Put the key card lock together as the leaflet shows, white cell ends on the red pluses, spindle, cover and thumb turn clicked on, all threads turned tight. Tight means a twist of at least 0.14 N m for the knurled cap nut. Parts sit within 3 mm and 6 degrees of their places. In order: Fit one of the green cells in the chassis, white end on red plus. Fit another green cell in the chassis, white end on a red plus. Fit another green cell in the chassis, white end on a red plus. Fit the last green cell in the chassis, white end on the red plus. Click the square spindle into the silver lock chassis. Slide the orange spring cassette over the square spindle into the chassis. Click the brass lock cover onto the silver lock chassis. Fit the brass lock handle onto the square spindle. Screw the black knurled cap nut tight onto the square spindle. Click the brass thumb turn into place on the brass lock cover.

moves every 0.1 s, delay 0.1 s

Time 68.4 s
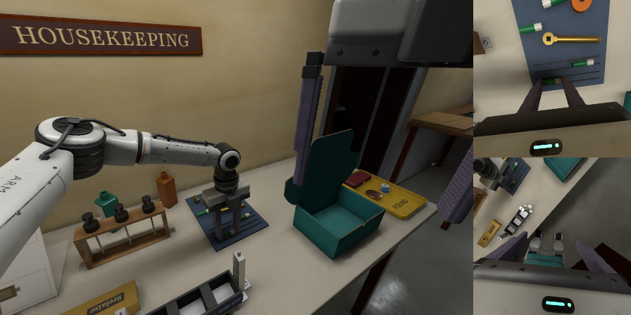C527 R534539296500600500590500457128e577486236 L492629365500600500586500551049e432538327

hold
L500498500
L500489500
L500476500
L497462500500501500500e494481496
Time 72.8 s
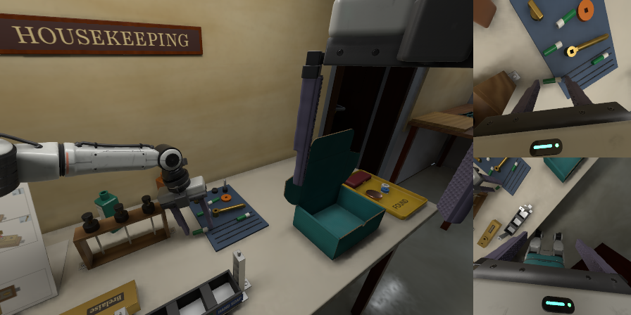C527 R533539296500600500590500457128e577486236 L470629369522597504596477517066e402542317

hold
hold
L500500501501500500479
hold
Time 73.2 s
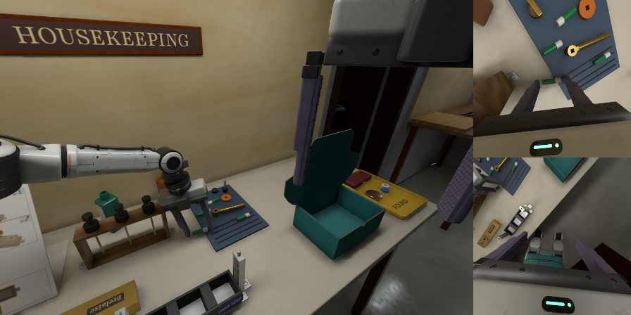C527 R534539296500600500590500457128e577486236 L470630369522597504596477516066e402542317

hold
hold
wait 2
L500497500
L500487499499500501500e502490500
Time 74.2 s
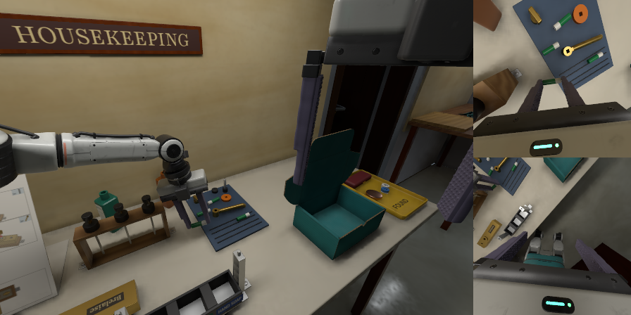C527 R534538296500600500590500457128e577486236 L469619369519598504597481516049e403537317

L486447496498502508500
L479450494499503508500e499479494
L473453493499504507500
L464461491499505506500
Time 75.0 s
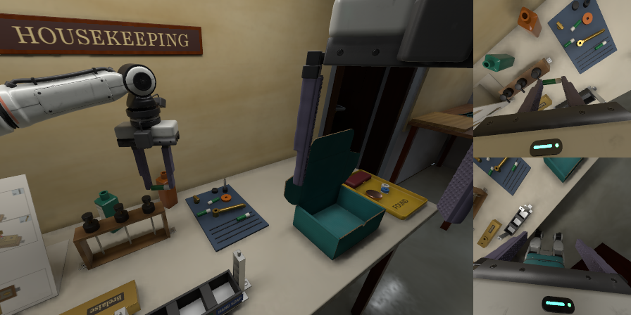C527 R534539296500600500590500457128e577486236 L445583363501600501600499504049e394528308

L475500494500504501500
L488500497
hold
hold
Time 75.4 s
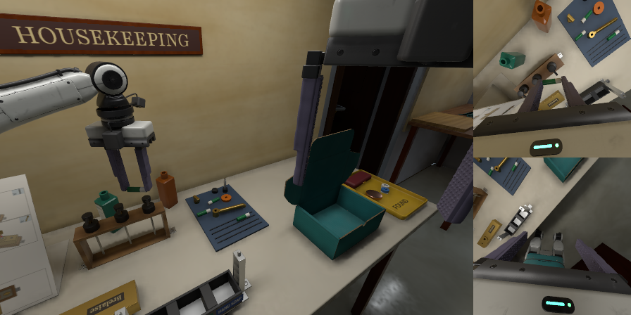C527 R534539296500600500590500457128e577486236 L434582360500600500600500498049e387532303

hold
hold
B497500506
B493500517
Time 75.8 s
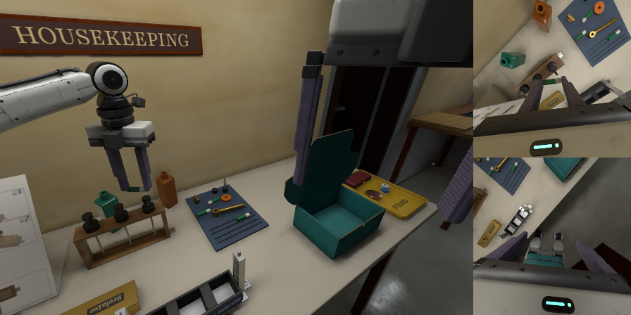C527 R534539296500600500590500457128e577486236 L434582360500600500600500498049e387532303

L499500499500500499500 B488500530
L498500499 B483499541
L498500499 B479499551
R499500500 B476499559
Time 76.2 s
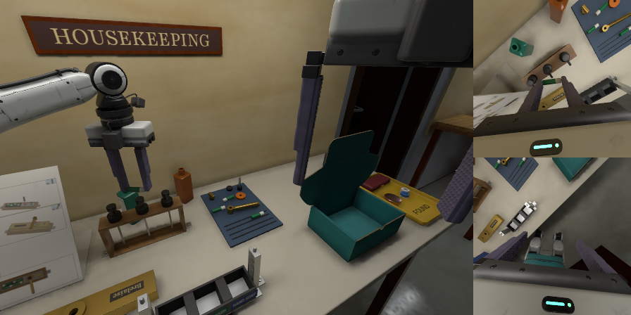C527 R533539296500600500590500457128e577486236 L434583360500600500600500498049e387532303

B473498566
R499500500 L499500500 B470498572
B469498576
L499499499 B469498577
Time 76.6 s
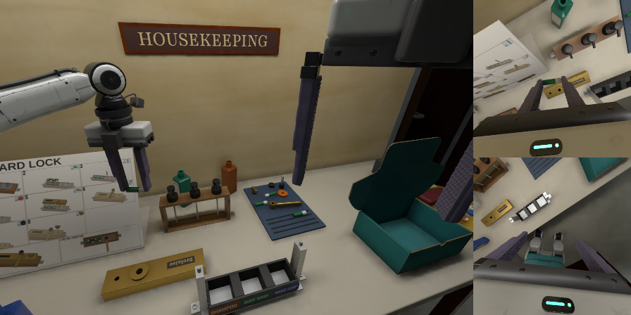C527 R533539296500600500590500457128e577486236 L433583359500600500600500498049e387532303

B469498576
B470498573
B472498568
L501500500 B475498562
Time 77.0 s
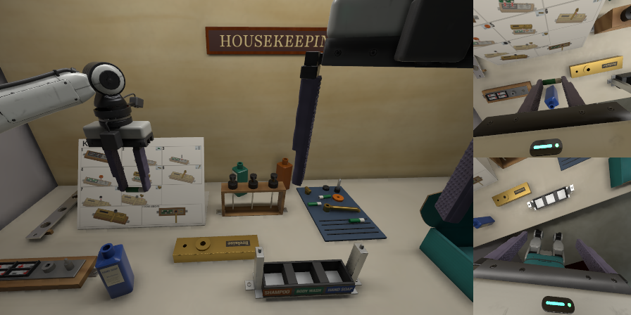C527 R533539296500600500590500457128e577486236 L433582360501600500600499498049e387532303

B478499554
B482499545
L501500501 B486499534
R501500500 B491500522
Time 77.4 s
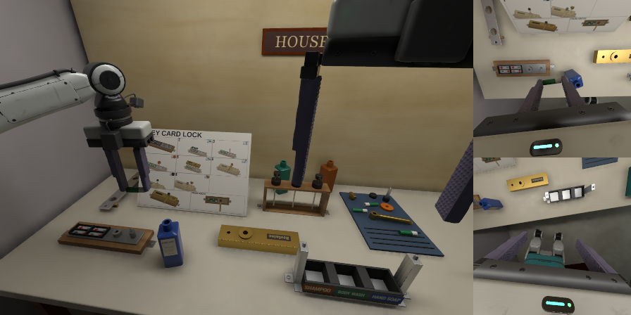C527 R533539296500600500590500457128e577486237 L434582360501600501600499498049e387532303

R502500500 L502500501 B496500510
L502500501
hold
hold
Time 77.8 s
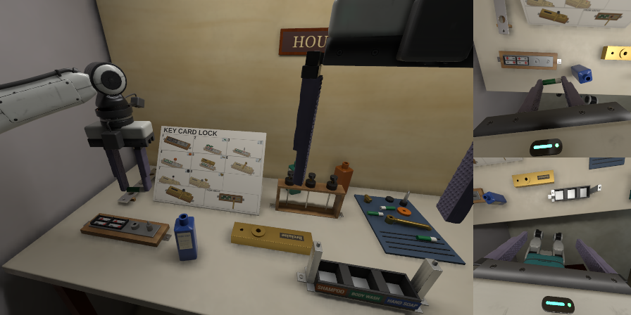C527 R533539296500600500590500457128e577486236 L434582360500600500600500498049e387532303

hold
L496492501
L490487503500501500500
L477498507500503500500
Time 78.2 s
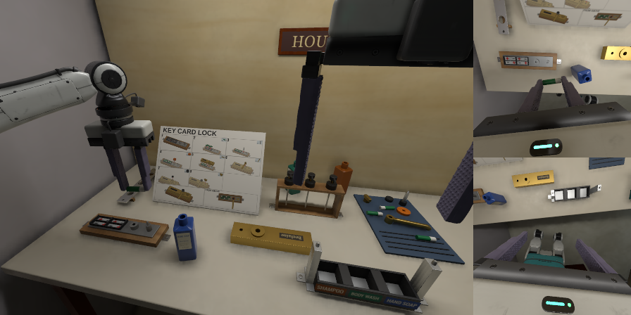C527 R533539296500600500590500457128e577486236 L433581360500600500600500498049e387532303

L464515511500504500500
L459526512500504500500
L460529512500504501500
L461529512500504501500
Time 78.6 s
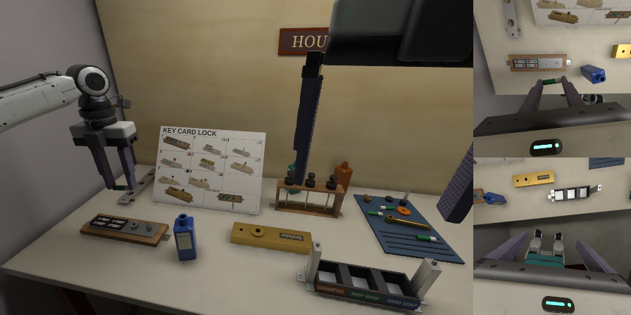C527 R533539296500600500590500457128e577486236 L420585364501600500600499493049e384536300

L462529512501504501500
L462530511501504500500
L463530511501504500500
L467529510501504501500
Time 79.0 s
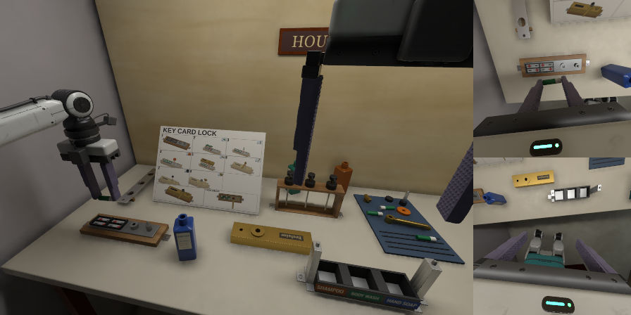C527 R533539296500600500590500457128e577486236 L403598369500600500599500487049e381541298

L471529509500503501500
L475530508500502501500e503501503
L481530506501502500500e502501504
L488524504
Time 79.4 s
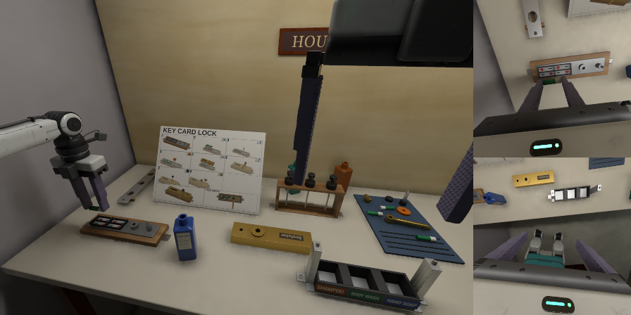C527 R533539296500600500590500457128e577486236 L390612373500600499598500482049e381542299

L494518502
L499510501
hold
hold
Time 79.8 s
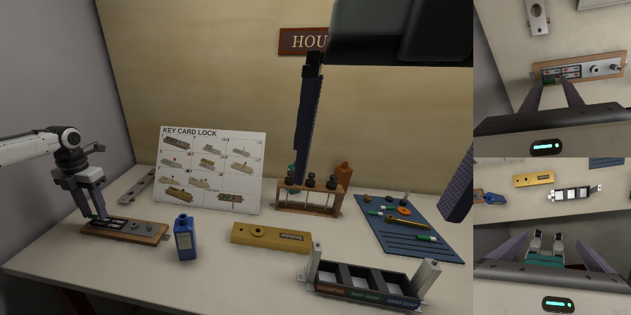C527 R533539296500600500590500457128e577486236 L387620374500600500598500481049e382543300

hold
hold
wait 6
L501506501500501500500
L502511500
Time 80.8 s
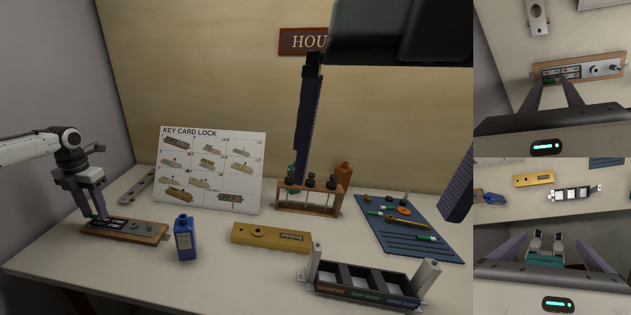C527 R533539296500600500590500457128e577486236 L387620374500600500598500481049e382543300

L501513500
L500511500500500500510
L500506500
hold
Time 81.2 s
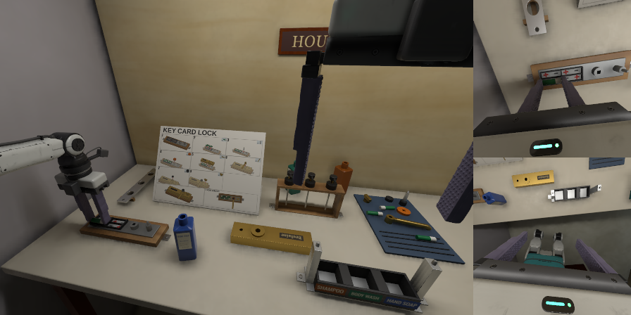C527 R533539296500600500590500457128e577486236 L387624375500600500598500480049e382544301

hold
hold
hold
hold
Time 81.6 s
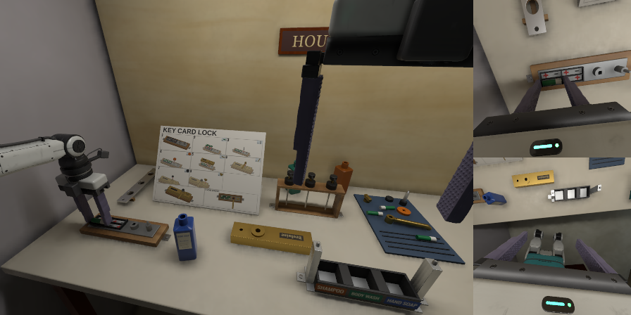C527 R533539296500600500590500457128e577486236 L387625374500600500598500480059e383544300

L500495500
L500491500
L500492500
L500496500
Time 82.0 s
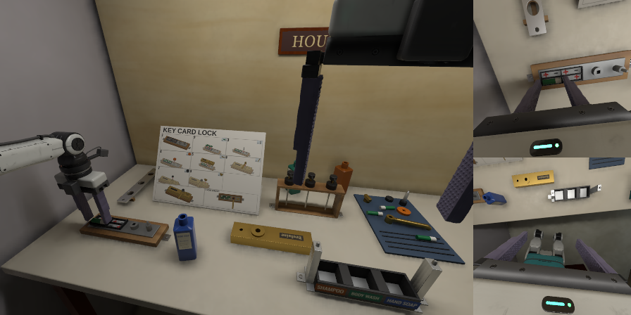C527 R533539296500600500590500457128e577486236 L387623374500600500598500480059e382544300

hold
hold
L500500500500500500471
hold
hold
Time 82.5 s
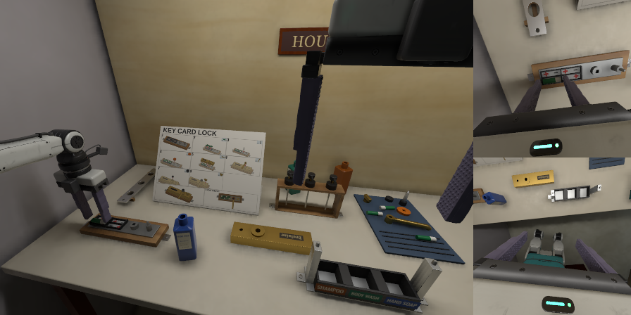C527 R533539296500600500590500457128e577486236 L387622374500600500598500480059e382544300

hold
hold
hold
hold
L500504500
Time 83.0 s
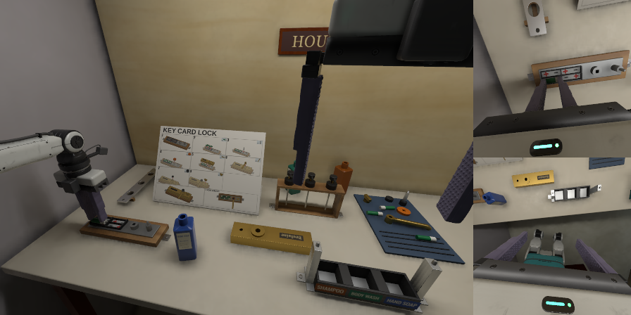C527 R533539296500600500590500457128e577486236 L387622374500600500598500480030e382544300

L500508500
L500510500
L500512499
L499514499
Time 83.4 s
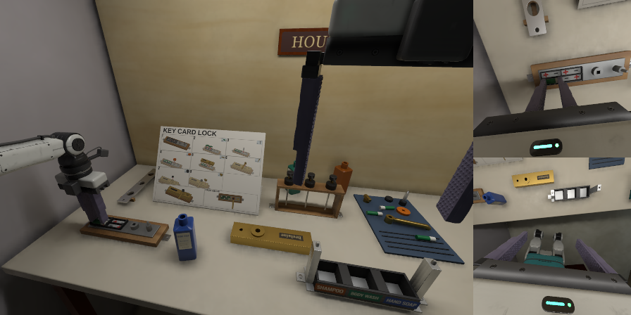C527 R533539296500600500590500457128e577486237 L387624375500600501598500480030e382544301

L499515500
L499516499
hold
hold
L499505499
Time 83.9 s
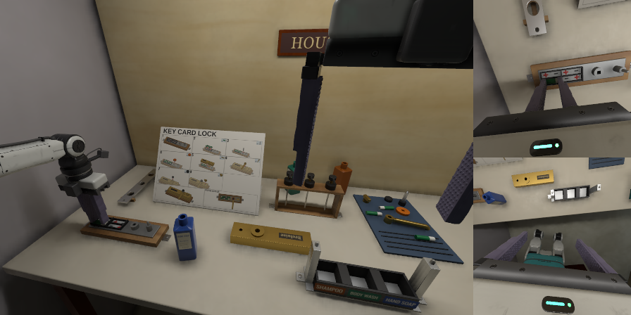C527 R533539296500600500590500457128e577486237 L387625376500600501598500480030e382545302

L501492499
L508473496499502500500
L517455491500504500500
L524452487500506500500
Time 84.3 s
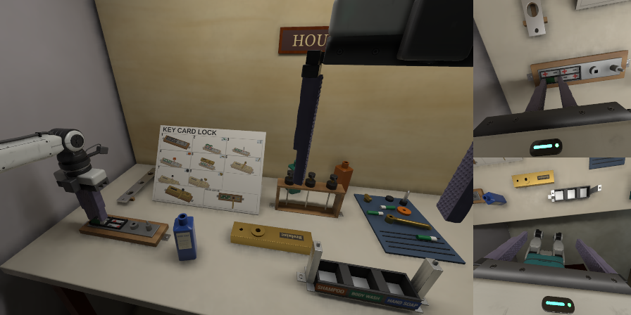C527 R533538296500600500590500457128e577486236 L389619373500600500598500479030e382544299

L527456486500506500500
L530457486500506500500
L531458484499507500500
L531460484499507500500
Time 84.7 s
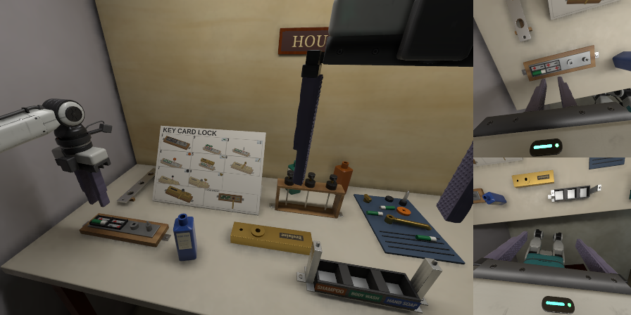C527 R533538296500600500590500457128e577486236 L400599368500600501596501471030e379542296

L529464486499506500500
L523472489499505499500e504489503
L515482492499504499500
L507491496
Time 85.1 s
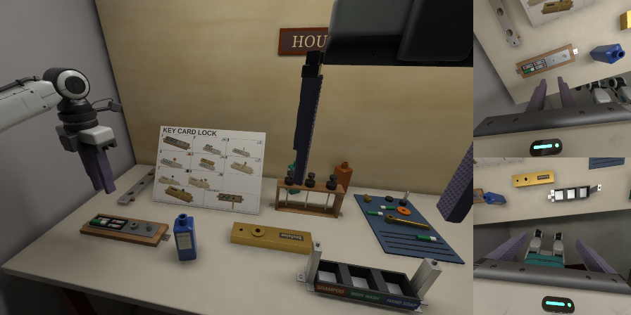C527 R533539296500600500590500457128e577486236 L412584362500600501592501462030e380539297

hold
L501500501500500500500
hold
L500500500
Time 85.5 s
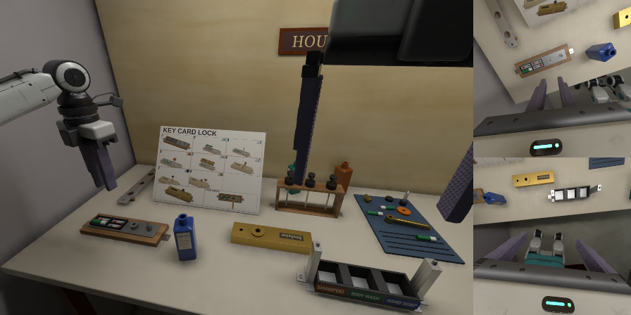C527 R533539296500600500590500457128e577486236 L414581361500600500592500460030e381538298

B502500495
B505500487
B508500477
L502501501 B511500468
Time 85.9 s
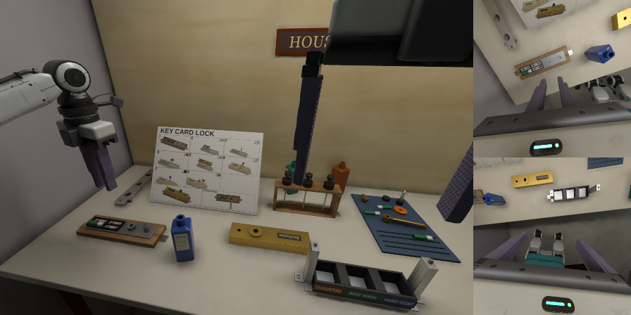C527 R533538296500600500590500457128e577486236 L414581361500600500592500460030e381538298

R501500500 B514499459
B516499451
L501500501 B519499444
R501500500 B521499438
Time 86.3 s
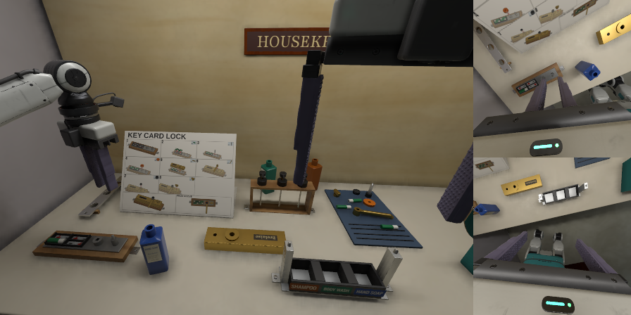C527 R534538296500600500590500457128e577486236 L414582361500600500592500460030e381538298

L501500500 B523499432
B525498428
L501499500 B526498424
B527498421
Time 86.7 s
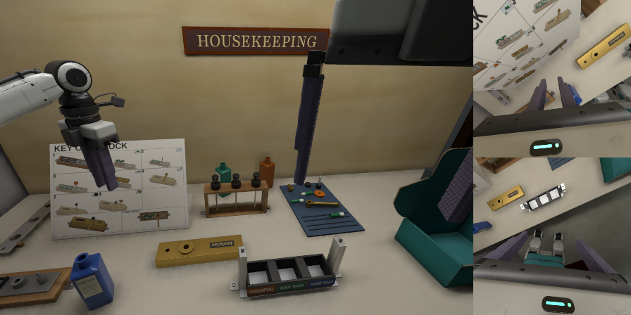C527 R534538296500600500590500457128e577486236 L414582361500600500592500460030e381537298

B527498420
B527498420
R501500499 B526498421
B526498423
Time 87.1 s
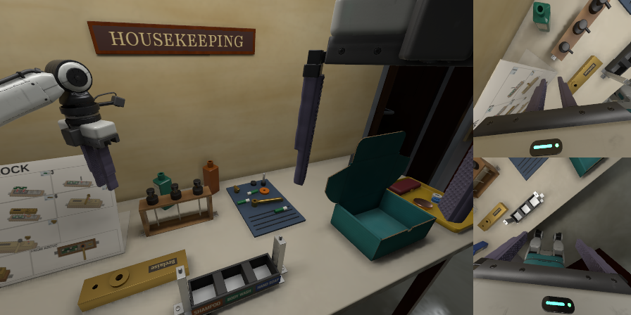C527 R534538296500600500590500457128e577486236 L414582361500600500592500460030e381537298

B525498426
B524498429
B522499435
B520499441
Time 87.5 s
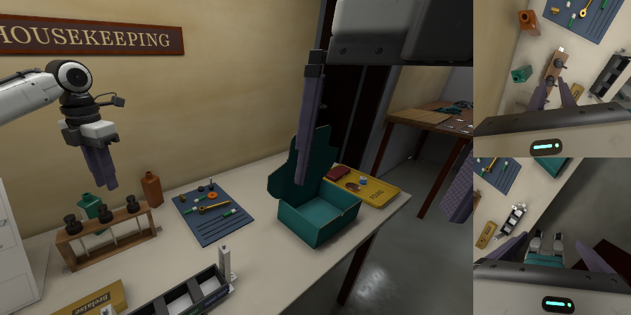C527 R534538296500600500590500457128e577486236 L414582361500600500592500460030e381537298

R499500500 B518499448
L499500499 B515499456
B512500464
B509500473
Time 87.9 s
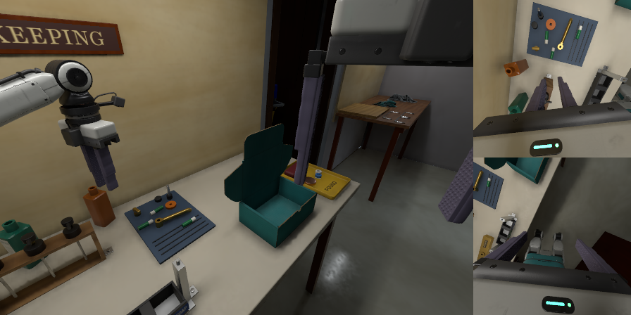C527 R534539296500600500590500457128e577486236 L414582361500600500592500460030e381537298

B506500482
R498500500 L498500499 B503500492
hold
hold
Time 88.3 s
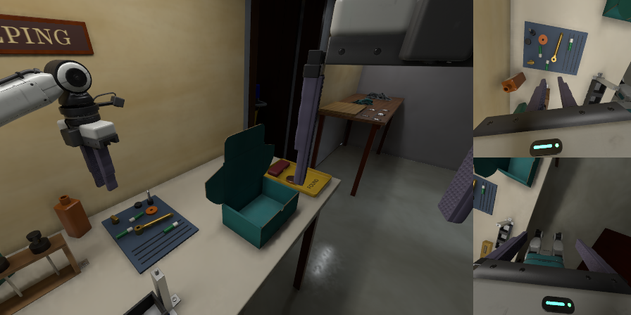C527 R534539296500600500590500457128e577486236 L414582361500600500592500460030e381538297

R500500500
hold
hold
hold
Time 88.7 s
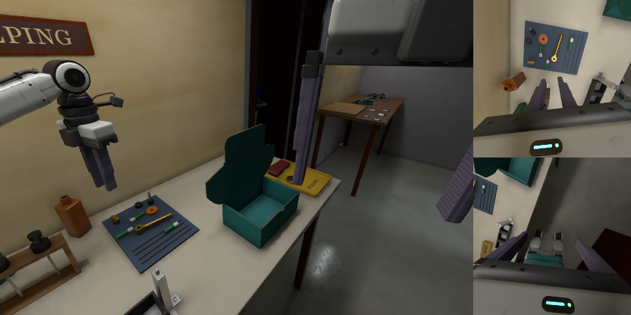C527 R533539296500600500590500457128e577486236 L414582361500600500592500460030e381538297

L499509506500501500500
L499519513500503500500
L499530519500504500500
L499537524500505500500
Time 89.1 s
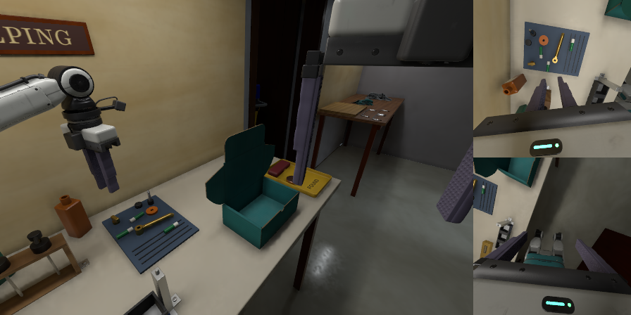C527 R533539296500600500590500457128e577486236 L414585364500600500591500458030e382538299

L498541527500506500500
L498541527501506500500
L499541527501506500500
L499540526501506500500e519503519
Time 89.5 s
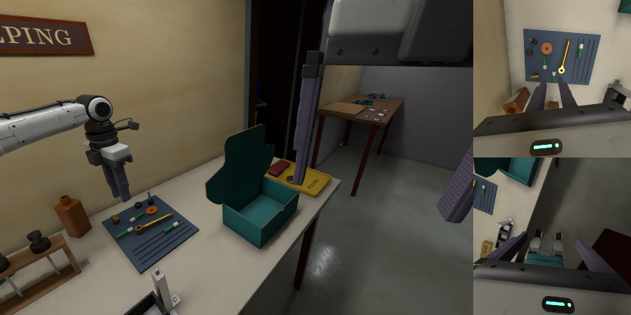C527 R533539296500600500590500457128e577486236 L413603374500600499587500451030e387539304

L499538521501505500500e517504516
L499535516501503500500
L499528509501502500500
L500519504
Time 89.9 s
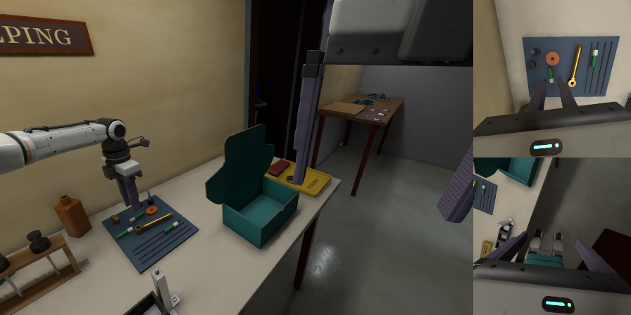C527 R534538296500600500590500457128e577486236 L413619384500600499584500445030e395541312

L500510501
L500503501
hold
hold
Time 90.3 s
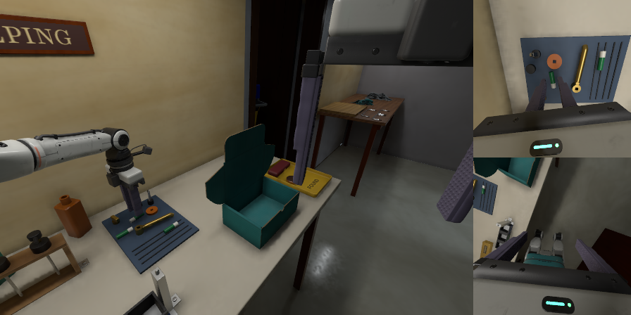C527 R533538296500600500590500457128e577486236 L413625385500600500583500444030e396543313

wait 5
L499500499
hold
hold
hold
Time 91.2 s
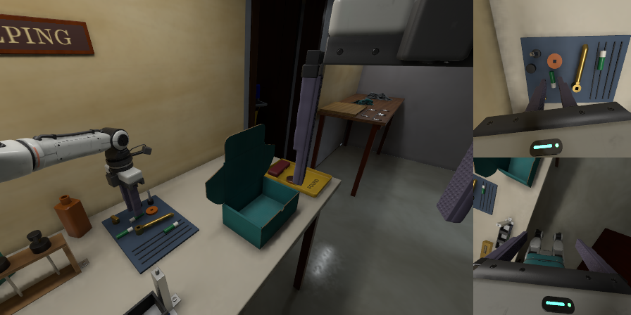C527 R533538296500600500590500457128e577486236 L412625385500600500583500444030e395543313

L500506499500499500500
L500513497500498500500
L499515498
L499512499
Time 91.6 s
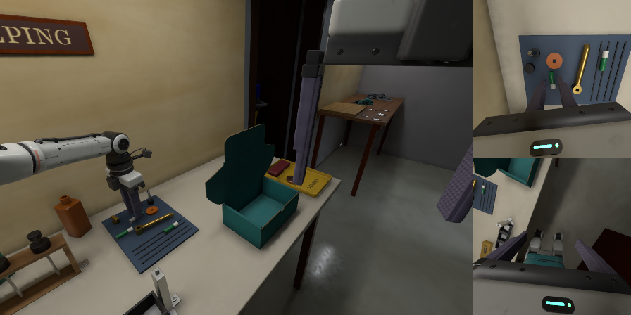C527 R533538296500600500590500457128e577486236 L412628384500600500584500446030e395544312

L500507500
hold
hold
L500500500500500500479
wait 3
